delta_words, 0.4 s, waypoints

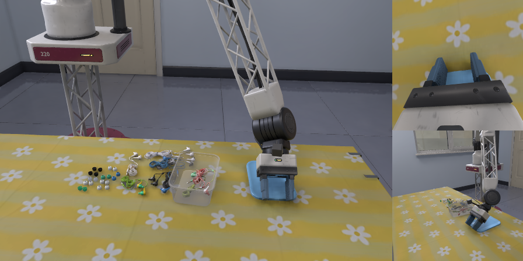R 218 533 617, -2 67 -74, -100 0 4, 50. Camera 558, 1 49 87, 100 -2 0

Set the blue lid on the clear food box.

R right 4 down 1 away 85 tipaway 0
